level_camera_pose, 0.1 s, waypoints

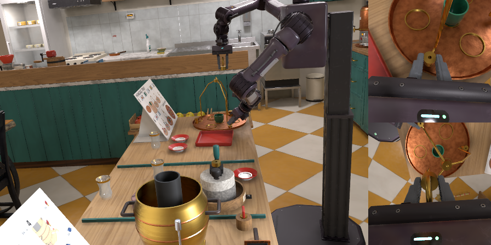R 189 324 1989, -1 100 0, -99 -1 14, 32. L 202 610 1859, -50 71 50, 71 0 71, 22. Base. Camera 651, -3 30 95, 100 10 0
R547581747499600500401499514032 L551653715450571550571500571022 B500500500

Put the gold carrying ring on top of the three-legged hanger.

R547581747499600500401499514022 L550653715463571560585499553013
